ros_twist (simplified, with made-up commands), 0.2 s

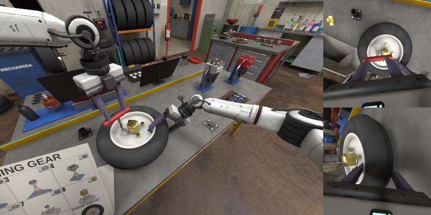R 497 18 877, -9 70 -71, 9 -71 -70, 94. L 454 183 1066, 0 0 -100, 80 -60 -1, 61. Base. Head 0 43. Camera 153 0 1367, 73 0 -68, 0 -100 0

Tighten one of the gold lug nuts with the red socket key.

right_twist: {linear: {x: 0.000, y: 0.000, z: 0.000}, angular: {x: 0.00, y: 0.00, z: 0.00}}
right_gripper: {position: 0.084}
left_twist: {linear: {x: -0.002, y: 0.000, z: -0.004}, angular: {x: 0.00, y: -0.05, z: 1.96}}
left_gripper: {position: 0.061}
cmd_vel: {linear: {x: 0.000, y: 0.000}, angular: {z: 0.00}}
head: {pan: 0.00, tilt: 0.00}
